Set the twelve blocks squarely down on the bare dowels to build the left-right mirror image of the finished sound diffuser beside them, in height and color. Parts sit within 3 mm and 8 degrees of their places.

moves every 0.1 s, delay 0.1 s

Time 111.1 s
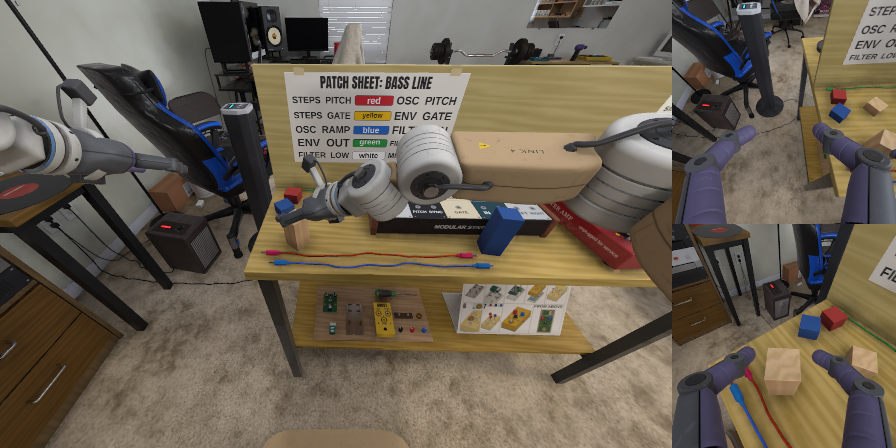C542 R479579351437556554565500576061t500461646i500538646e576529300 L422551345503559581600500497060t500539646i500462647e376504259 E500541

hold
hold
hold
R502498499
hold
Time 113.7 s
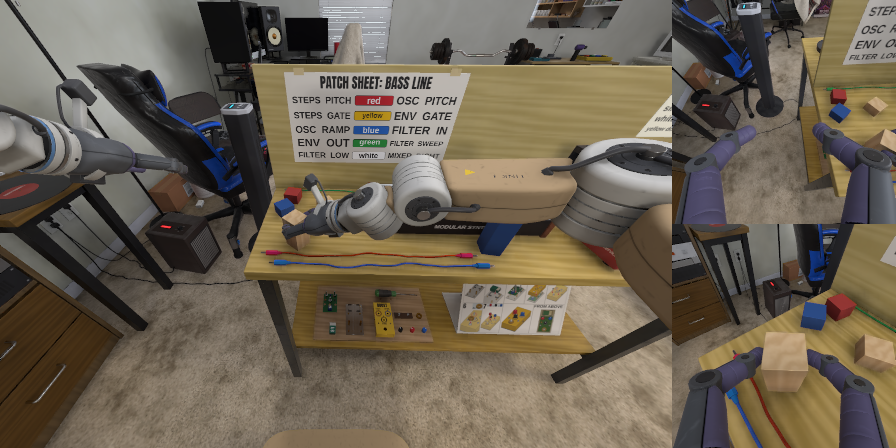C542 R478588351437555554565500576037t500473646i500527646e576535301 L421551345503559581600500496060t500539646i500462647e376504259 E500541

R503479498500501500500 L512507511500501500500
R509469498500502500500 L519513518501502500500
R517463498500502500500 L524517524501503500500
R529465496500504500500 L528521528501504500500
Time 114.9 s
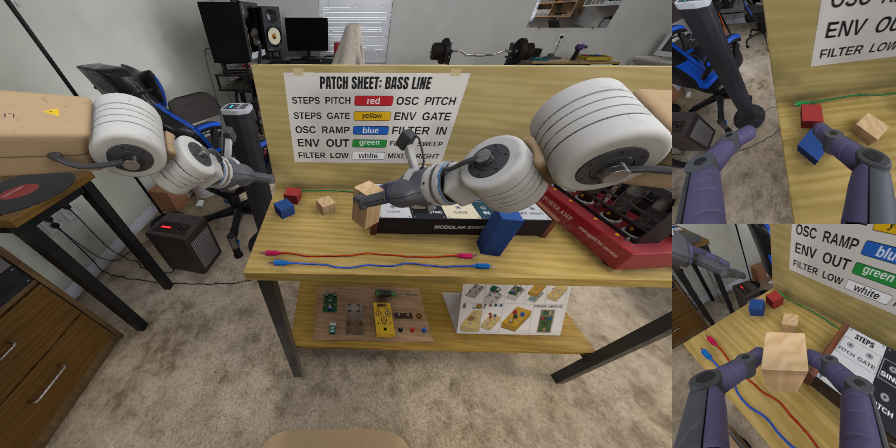C542 R521566347450555567580500559037t500473646i500527646e606520288 L453577380513557581599500484060t500539646i500462647e401515290 E500541

R550494494500507500500 L528522530502504499500
R550494494500507499500 L525522527502503499500
R549494494499508499500 L522521523502503500500
R545494494499508499500 L515517516
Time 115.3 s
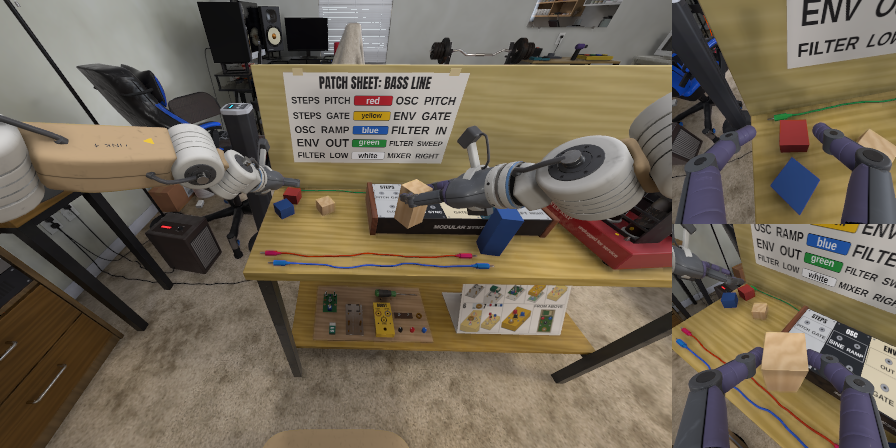C542 R543564344458555572587500550037t500473646i500527646e622521277 L465588393517555582598500480060t500539646i500462647e414525298 E500541

R540495494500507500500 L509513509
R530495496500505500500 L503507503
R519496497500503499500 L500501500
R509497498
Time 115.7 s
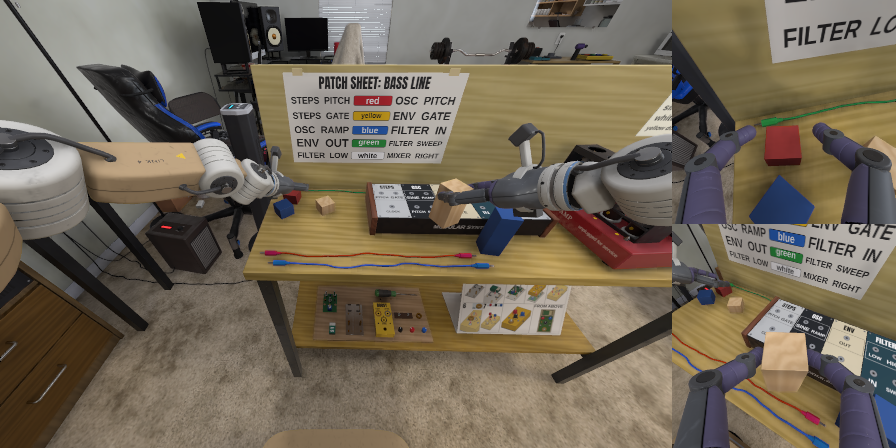C542 R559563343465556575591500542037t500473646i500527646e631524266 L468593397518555582598500479060t500539646i500462647e420531301 E500541

R502498499
hold
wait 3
R498498499
R496498499 L498498499
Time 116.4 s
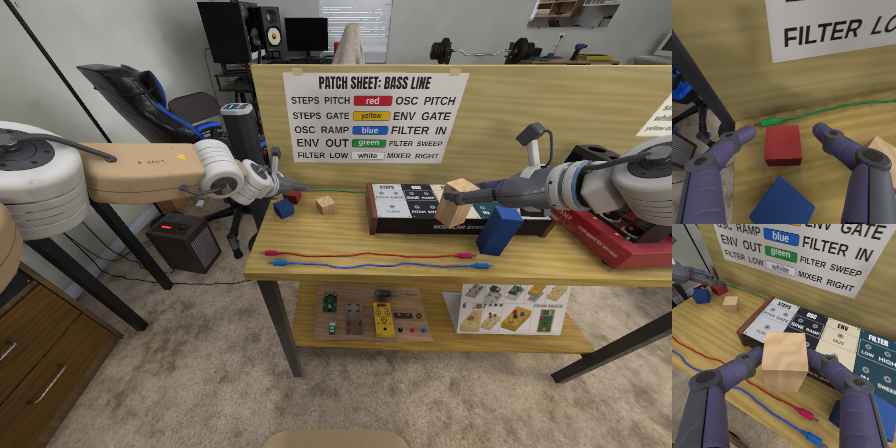C542 R560563343466556576591500542037t500473646i500527646e632525264 L468593397518554582598500479060t500539646i500462647e421531301 E500541

hold
hold
hold
L499508497
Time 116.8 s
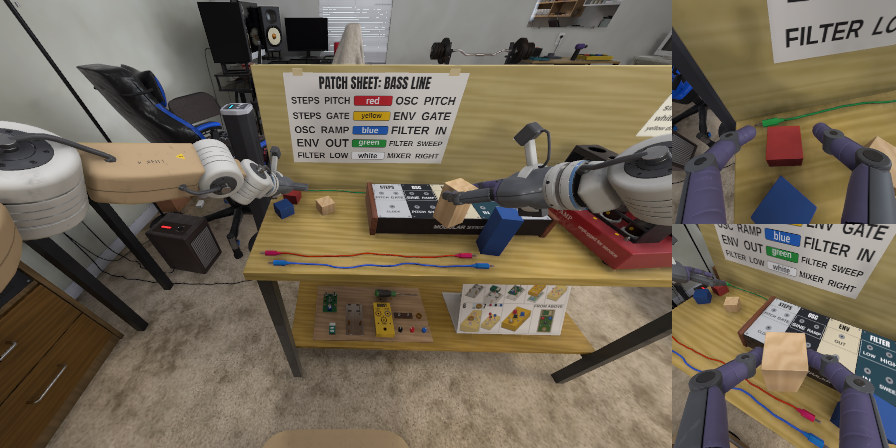C542 R560563343466556576591500542037t500473646i500527646e632525265 L468593397518554582598500479060t500539646i500462647e421531301 E500541

L500517497500500499500
L500519498
L499516498
R499498498 L499509499
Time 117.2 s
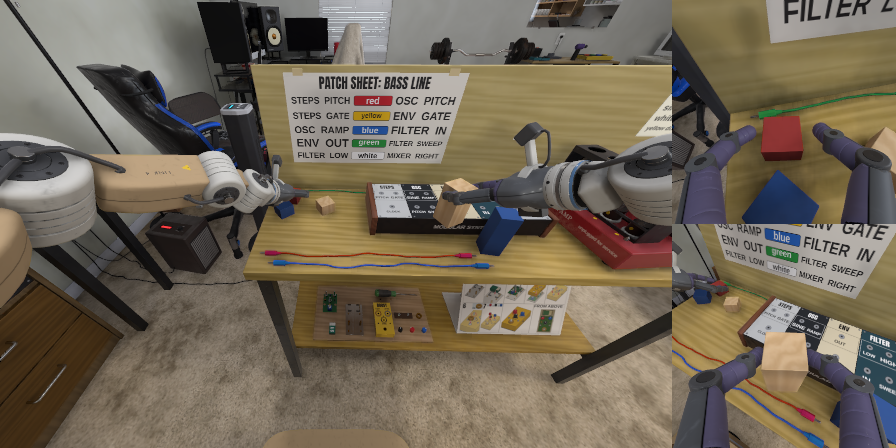C542 R560563343466556576591500542037t500473646i500527646e632525265 L468599397518555582598500479060t500539646i500462647e421535301 E500541

hold
hold
L499498498
hold
Lt500494500i500506500
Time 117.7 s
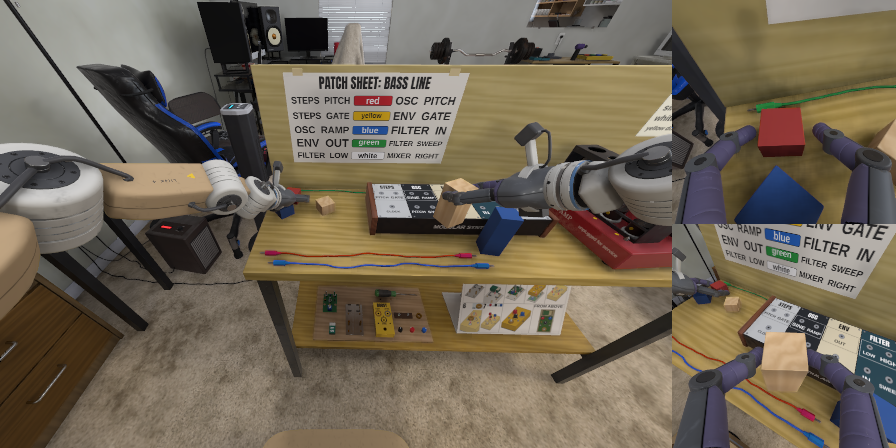C542 R560562343466556576591500542037t500473646i500527646e632525264 L468602397518554582598500479060t500539646i500462647e421537301 E500541

Lt500488500i500512500
Lt500488500i500512500
Lt500499500i500503500
Lt500495499i500508498
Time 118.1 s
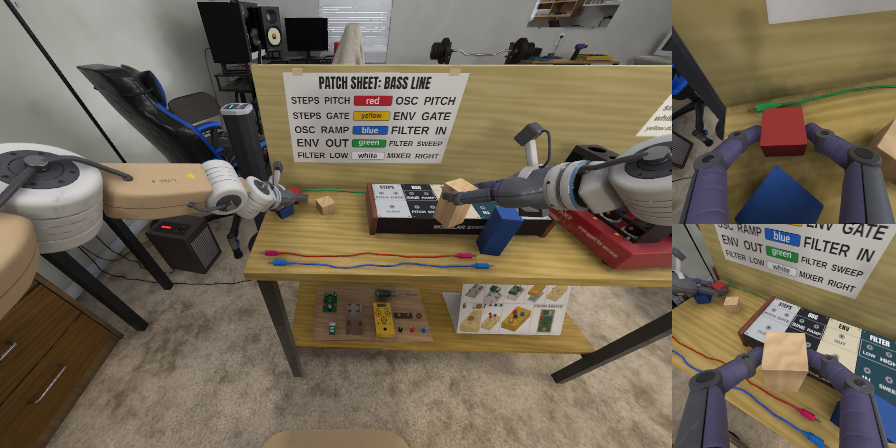C542 R560563343466556576591500542037t500473646i500527646e632525264 L468602397518554582598500479040t500528646i500471647e421537301 E500541

Lt500492498i500512497
Lt500489497i500514496
Lt500491498
Lt500491498i500513497
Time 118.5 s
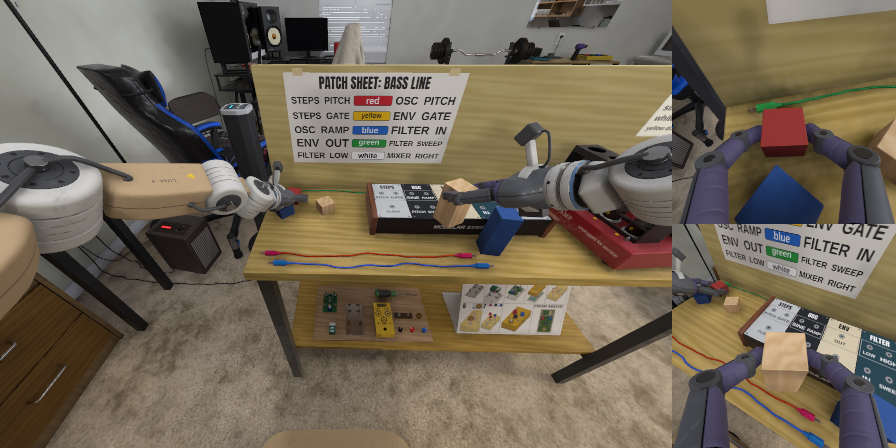C542 R560563343466556576591500542037t500473646i500527646e632525264 L468602397518554582598500479038t500527646i500473646e421537301 E500541

hold
hold
R501492500500502500500e498492500 L498490498
R504484500500503500500e497489499 L497480497
R507474501500505500500 L492471492500499500500
